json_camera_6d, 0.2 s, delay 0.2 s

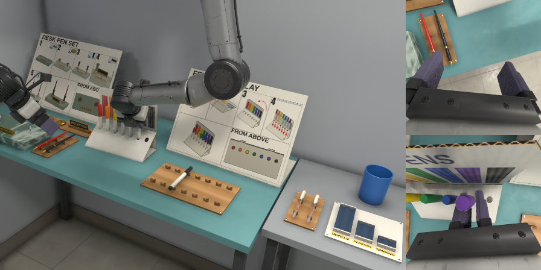R -218 -45 1296, 7 39 92, 98 16 -15, 12. L -474 -39 1169, 40 56 73, 64 40 -66, 94. Base. Camera 689, 7 -88 -46
{"right": {"position": [-0.218, -0.045, 1.296], "rotation": [0.204, -0.905, 0.373, 0.976, 0.159, -0.146], "gripper": 0.012}, "left": {"position": [-0.474, -0.039, 1.169], "rotation": [0.656, -0.728, 0.198, 0.641, 0.398, -0.657], "gripper": 0.094}, "base": [0.000, 0.000, 0.000]}

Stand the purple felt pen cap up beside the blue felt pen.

{"right": {"position": [-0.219, -0.030, 1.304], "rotation": [0.204, -0.905, 0.374, 0.976, 0.160, -0.145], "gripper": 0.000}, "left": {"position": [-0.474, -0.039, 1.169], "rotation": [0.656, -0.729, 0.198, 0.640, 0.398, -0.657], "gripper": 0.094}, "base": [0.000, 0.000, 0.000]}
